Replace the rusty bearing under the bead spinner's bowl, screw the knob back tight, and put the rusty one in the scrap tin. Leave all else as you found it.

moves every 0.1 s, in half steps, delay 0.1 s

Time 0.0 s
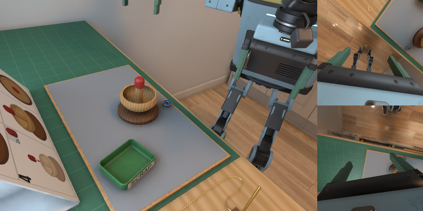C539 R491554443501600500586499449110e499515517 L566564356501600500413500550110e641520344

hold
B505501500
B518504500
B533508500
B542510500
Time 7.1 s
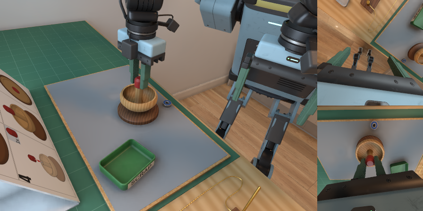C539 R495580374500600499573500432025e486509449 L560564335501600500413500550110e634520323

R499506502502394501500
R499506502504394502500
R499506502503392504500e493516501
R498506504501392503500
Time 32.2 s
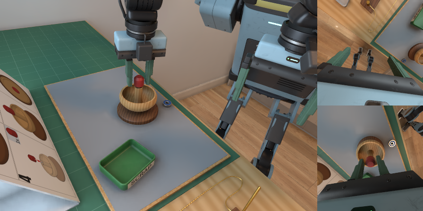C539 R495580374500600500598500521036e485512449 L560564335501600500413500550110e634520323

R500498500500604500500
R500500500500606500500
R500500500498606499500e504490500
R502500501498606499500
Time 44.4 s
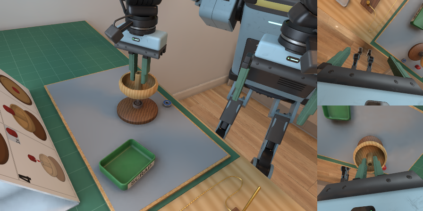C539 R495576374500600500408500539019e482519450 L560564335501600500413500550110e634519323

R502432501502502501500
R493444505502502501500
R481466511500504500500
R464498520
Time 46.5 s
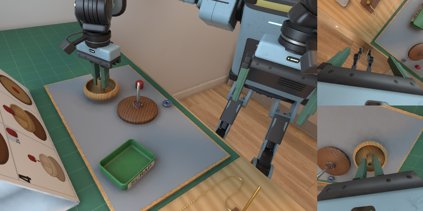C539 R467595391500600500412500548019e479530466 L560564335501600500413500550110e634520323

hold
hold
hold
hold
R500490500
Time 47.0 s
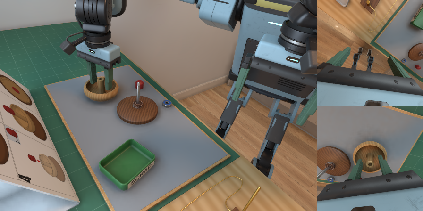C539 R467595391500600500412500548046e479530466 L560564335501600500413500550110e634520323

R502478501
R510462494
R525446485
R545438475
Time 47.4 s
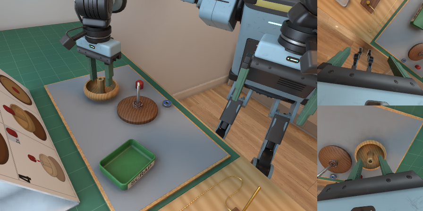C539 R468590390500600500412500548046e480529466 L560564335501600500413500550110e634520323

R564442464
R577448455e506472456
R582450453e508470451
R576462457e509472453
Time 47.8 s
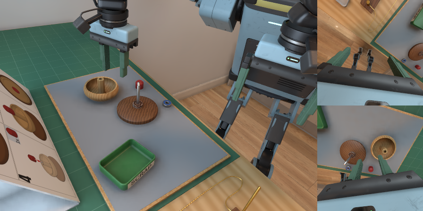C539 R481577383500600500412500548046e481522460 L560564335501600500413500550110e634520323

R562480463
R543500476
R519514489
R506516496
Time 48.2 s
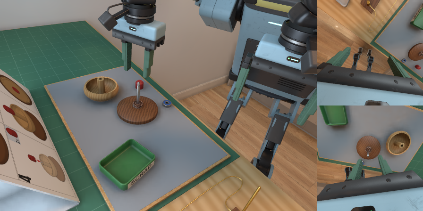C539 R494572375500600500412500548046e483517451 L560564335501600500413500550110e634520323

R501510498
R500504500
hold
hold
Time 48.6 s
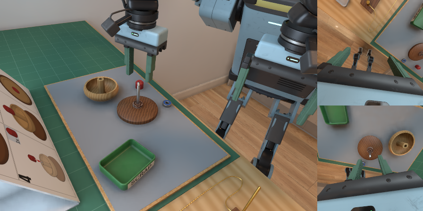C539 R495575374500600500412500548046e482518450 L560564335501600500413500550110e634520323

hold
R500508500
R500520500
R498538499
R498554499
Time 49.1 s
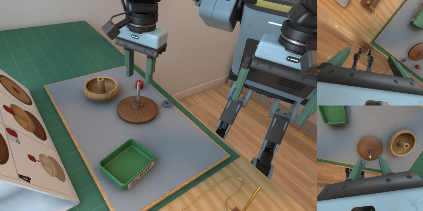C539 R495576375500600500412500548046e482519450 L560564335501600500413500550110e634520323

R500566500
R500568500
R498558499
R500544500e495522496
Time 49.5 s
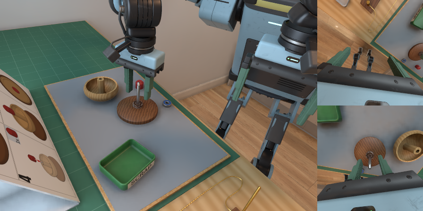C539 R495588375500600500412500548046e481523449 L560564335501600500413500550110e634520323

R501524498
R500510500
R500504500
R500504500
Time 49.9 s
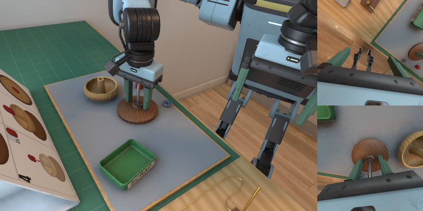C539 R495597374500600500412500548046e481526448 L560564335501600500413500550110e634520323

hold
hold
hold
R500500500500500500460
R500500500500500500460
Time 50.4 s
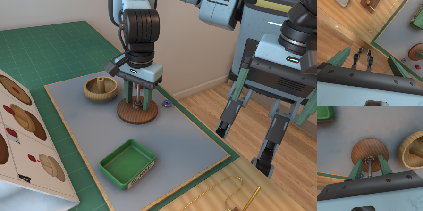C539 R495597374500600500412500548046e481526448 L560564335501600500413500550110e634520323

R500500500500500500460
R500500500500500500472
hold
hold
R500494500
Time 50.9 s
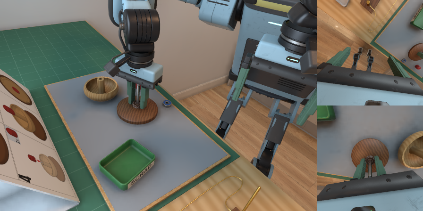C539 R495597374500600500412500548027e481526448 L560564335501600500413500550110e634520323

R500484500
R500470500
R502454501
R501440503
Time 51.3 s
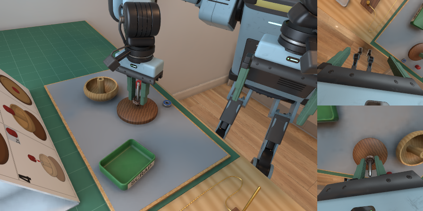C539 R495592374500600500412500548027e481525449 L560564335501600500413500550110e634520323

R499432502
R500430500
R500432500
R497440496e506482496
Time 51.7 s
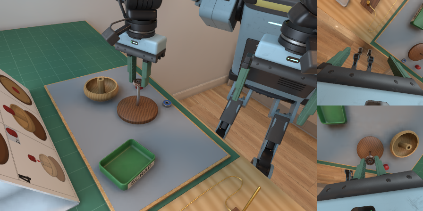C539 R495577374500600499412500548027e482519450 L560564335501600500413500550110e634520323

R494456490502502501500e504490491
R484484477
R473520458
R466548446
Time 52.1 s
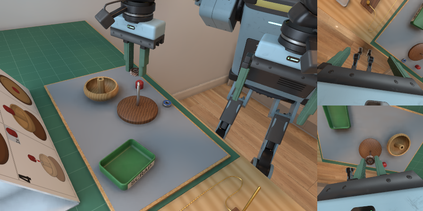C539 R493570372500600500413500549027e483516448 L560564335501600500413500550110e634520323

R461564439
R457570437
R457570437498502499500
R459570438
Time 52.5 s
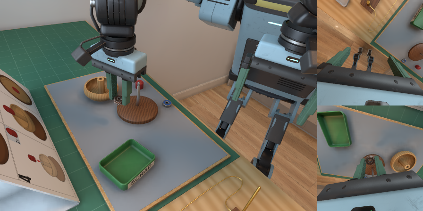C539 R484585358500600501413500549027e485521435 L560564335501600500413500550110e634520323

R459570438
R465562448
R474550461
R484534477
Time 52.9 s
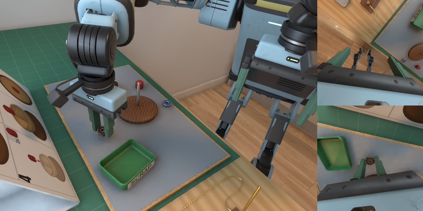C539 R475598346501600501413500550027e489529421 L560564335501600500413500550110e634520323

R494520490
R497508496
hold
hold
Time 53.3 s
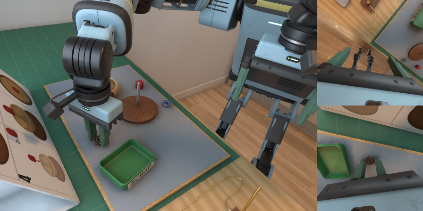C539 R474602343500600500413500550027e490532417 L560564335501600500413500550110e634520323

R500502500500500500519
hold
hold
hold
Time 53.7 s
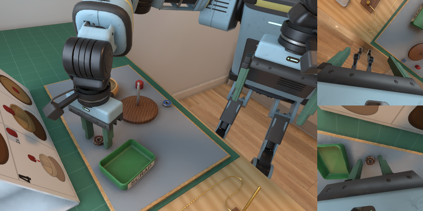C539 R474602343500600500413500550046e490532417 L560564335501600500413500550110e634520323

R500498500
R500486500500502500500
R500470500
R502446501500502500500
R506430505500504500500
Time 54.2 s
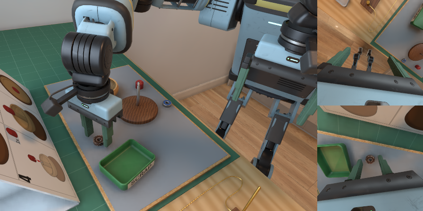C539 R474599343500600500414500550046e490531417 L560564335501600500413500550110e634520323

R518428518500506500500
R533438533500506500500
R550452553500506500500e478472560
R566464565500506500500
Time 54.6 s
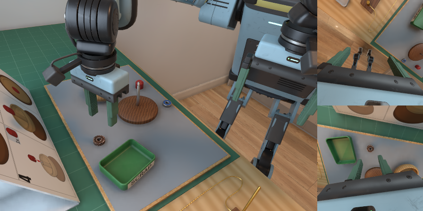C539 R477586346500600500415500553046e489523423 L560564335501600500413500550110e634520323

R572470572500506500500
R574470573
R575472574501506498500
R575472574501506498500
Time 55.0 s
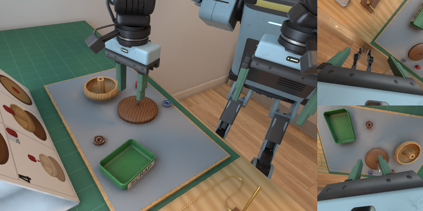C539 R493577362499600499418500557046e485517439 L560564335501600500413500550110e634520323

R574474573503506499500
R571478570503506499500e497490543
R560498555501506498500e496502531
R543524540501506498500e495510520
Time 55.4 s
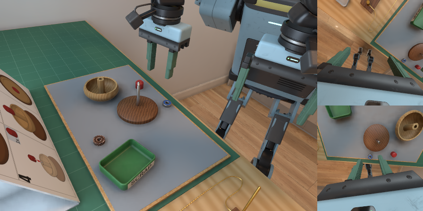C539 R510571378499600500421500561046e484514451 L560564335501600500413500550110e634520323

R523554522501506498500e493520505
R509576509e492526494
R502584501501504498500e493528488
R500580500500504500500e494530486
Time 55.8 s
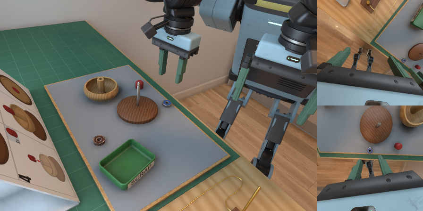C539 R516579384500600500423500564046e482518453 L560564335501600500413500550110e634519323

R500560500500504500500
R500538500
R500518500
R500506500
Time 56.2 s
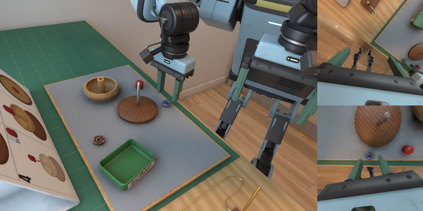C539 R516595384500600500425500566046e481522450 L560564335501600500413500550110e634520323

hold
hold
hold
R501508498
R501516498
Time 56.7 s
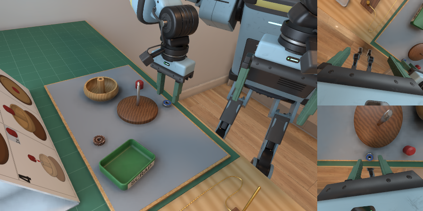C539 R516596384500600500425500566046e481523450 L560564335501600500413500550110e634520323

R503524499
R503526499
R502520501
R500512500
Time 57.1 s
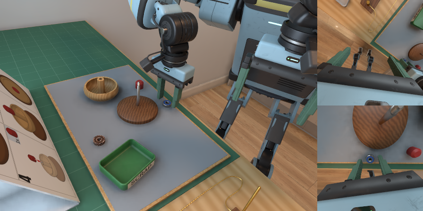C539 R517600384500600500425500566046e481524448 L560564335501600500413500550110e634520323

R500506500
hold
hold
R500500500500500500460
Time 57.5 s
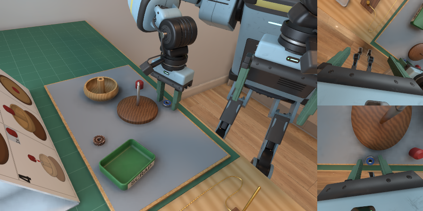C539 R517602384500600500425500566046e481525448 L560564335501600500413500550110e634520323

R500500500500500500460
R500500500500500500460
R500500500500500500471
R500498500
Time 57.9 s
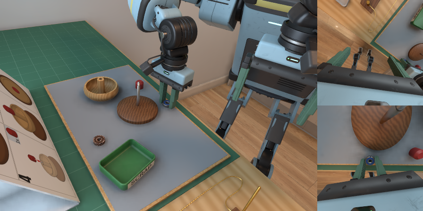C539 R517602384500600500425500566027e481525448 L560564335501600500413500550110e634520323

R500488500
R500476500
R500456500
R500436500e503482512
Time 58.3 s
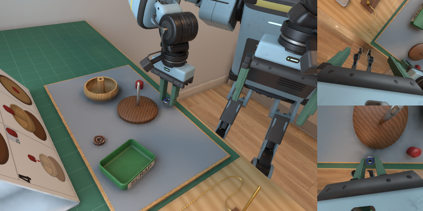C539 R517599384500600500425500566027e481524449 L560564335501600500413500550110e634520323

R499424502
R497422501
R485428495
R468440484
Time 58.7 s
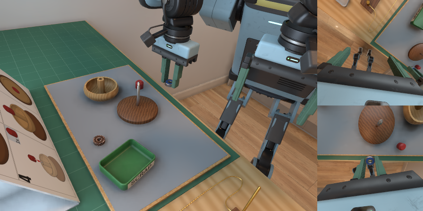C539 R516582384500600500425500566027e482518452 L560564335501600500413500550110e634519323

R445456476
R428470470
R428484470
R438494472e499508488
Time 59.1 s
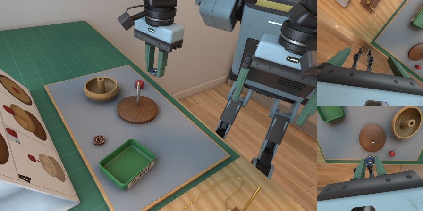C539 R503573378501600500425501566027e483515453 L560564335501600500413500550110e634519323

R459502480
R480508490
R493508497
R498508499
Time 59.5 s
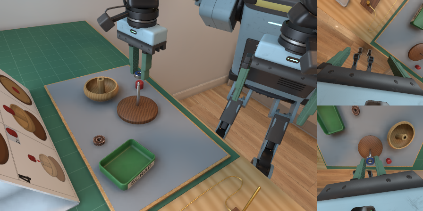C539 R495574375500600500425500566027e483517450 L560564335501600500413500550110e634520323

R498508499
R500506500
R500504500
hold
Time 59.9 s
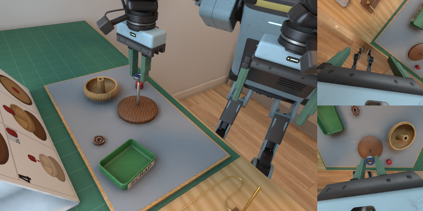C539 R495575374500600500425500566027e483517450 L560564335501600500413500550110e634520323

R500502500
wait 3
R500502500
R500504500
R499510502
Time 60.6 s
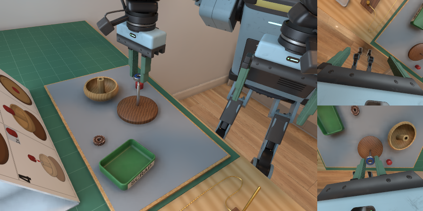C539 R495576374500600500425500566027e483517450 L560564335501600500413500550110e634520323

R499514502
R500516500
R500518500
R501524498
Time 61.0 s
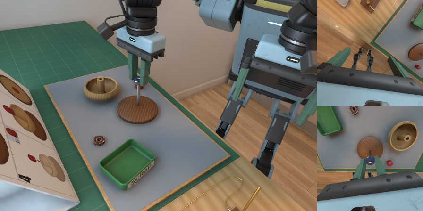C539 R495579375500600500425500566027e482518450 L560564335501600500413500550110e634520323

R500530500
R500538500
R500546500
R500548500
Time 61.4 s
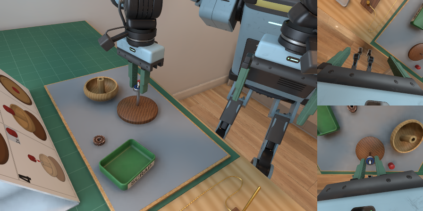C539 R495584375500600500425500566027e482521450 L560564335501600500413500550110e634520323

R500546500
R500538500
R500530500e496516498
R500516500e497516496
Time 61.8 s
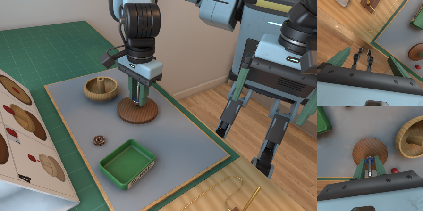C539 R495595375500600500425500566027e481524449 L560564335501600500413500550110e634520323

R498508499e499506497
hold
hold
R500502500
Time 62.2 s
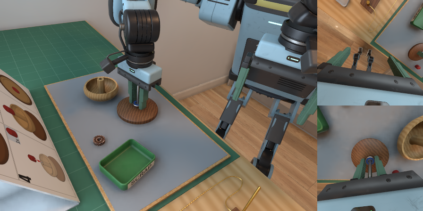C539 R495597375500600500425500566027e481525448 L560564335501600500413500550110e634519323

hold
R500502500500500500513
hold
hold
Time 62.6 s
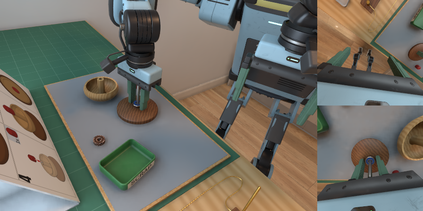C539 R495598375500600500425500566040e481525448 L560564335501600500413500550110e634520323

hold
R500498500
R500488500
R500474500
R500452500
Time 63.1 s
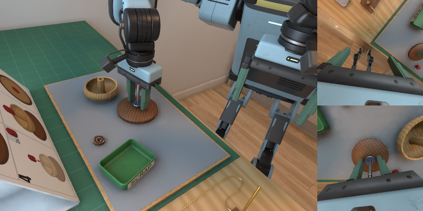C539 R495597375500600500425500566040e481525448 L560564335501600500413500550110e634520323

R500432500
R500420500
R499418502
R493428505
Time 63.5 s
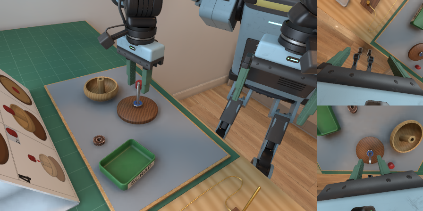C539 R495583374500600500425500566040e482520450 L560564335501600500413500550110e634519323

R484444510e503488512
R463478522e495510524
R444510533
R430532540
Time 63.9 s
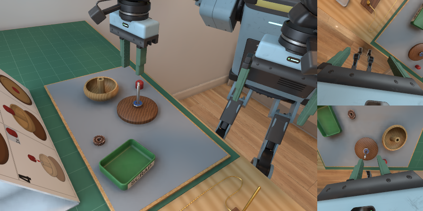C539 R491571377500600500425500566040e482517454 L560564335501600500413500550110e634520323

R424542543
R426544544
R432542540
R449530529
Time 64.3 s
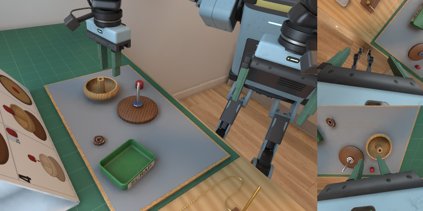C539 R473581387500600500425500566040e480524463 L560564335501600500413500550110e634520323

R469518518
R486508506
R495504502
hold
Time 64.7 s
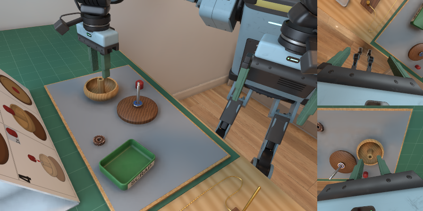C539 R467584391500600500425500566040e480526467 L560564335501600500413500550110e634520323

hold
hold
R501512498
R501526498
R501538498
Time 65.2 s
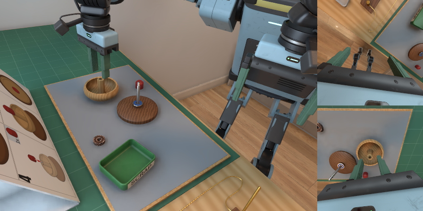C539 R467586391500600500425500566040e480527467 L560564335501600500413500550110e634520323

R500542500
R500532500
R500518500
R500510500
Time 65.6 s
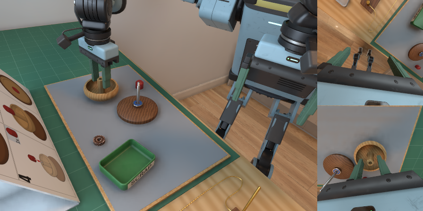C539 R467593391500600500425500566040e480529466 L560564335501600500413500550110e634520323

hold
hold
hold
R500500500500500500460
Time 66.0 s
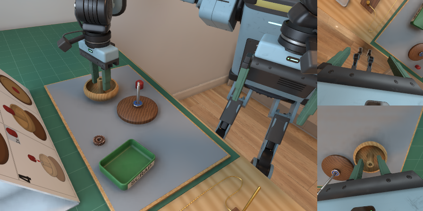C539 R467595391500600500425500566040e480529466 L560564335501600500413500550110e634520323

hold
hold
hold
hold
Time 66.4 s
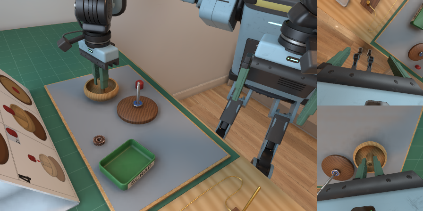C539 R467595391500600500425500566019e480529466 L560564335501600500413500550110e634520323

hold
R502494501
R502482501
R500460500e501496503
R500438500e502490501
R503424499
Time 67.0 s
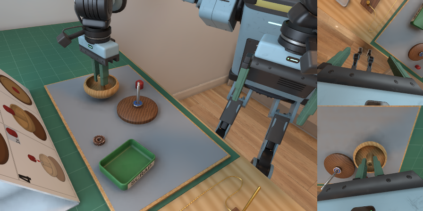C539 R467590391500600500425500566019e480528466 L560564335501600500413500550110e634520323

R504416497
R514424494
R533440482
R553460468
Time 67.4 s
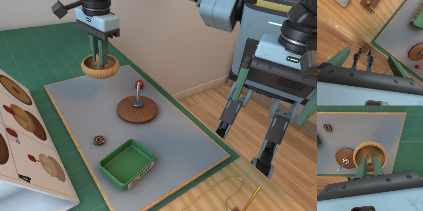C539 R469573390500600500425500566019e481523466 L560564335501600500413500550110e634520323

R574480458
R585490452e506480456
R585492452e506484450
R570494460
